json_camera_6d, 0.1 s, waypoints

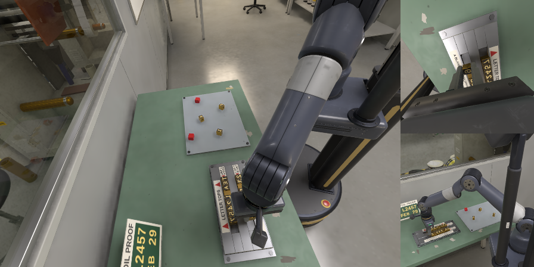R 139 223 509, 10 65 75, -99 15 0, 20. Base. Camera 594, -10 -65 -75
{"arm": {"position": [0.139, 0.223, 0.509], "rotation": [0.110, 0.742, -0.661, -0.989, 0.146, 0.000], "gripper": 0.020}, "base": [0.000, 0.000, 0.000]}

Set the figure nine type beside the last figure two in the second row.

{"arm": {"position": [0.141, 0.234, 0.522], "rotation": [0.110, 0.742, -0.661, -0.989, 0.146, 0.000], "gripper": 0.000}, "base": [0.000, 0.000, 0.000]}
